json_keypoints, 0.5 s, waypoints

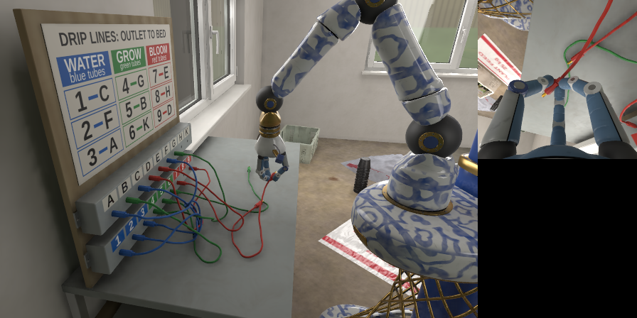R 379 -235 96, -9 -11 -99, 88 -48 -2, 6, tips 0 -15 146, 7 7 144, -5 7 143. Base. Camera 632 582 529, -17 -90 -40, -98 18 0
{"arm": {"points": [389.4, -222.1, 215.2, 367.5, -229.0, 96.7, 390.8, -241.7, 96.1], "thumb": [0.0, -15.1, 146.3], "index": [7.5, 6.8, 143.7], "middle": [-4.6, 7.1, 143.0]}, "base": [0.0, 0.0, 0.000]}

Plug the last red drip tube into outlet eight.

{"arm": {"points": [392.3, -248.2, 223.1, 372.1, -258.9, 104.9, 390.3, -267.3, 104.3], "thumb": [0.0, -0.1, 138.3], "index": [-4.5, -3.2, 134.7], "middle": [5.4, -2.9, 135.0]}}
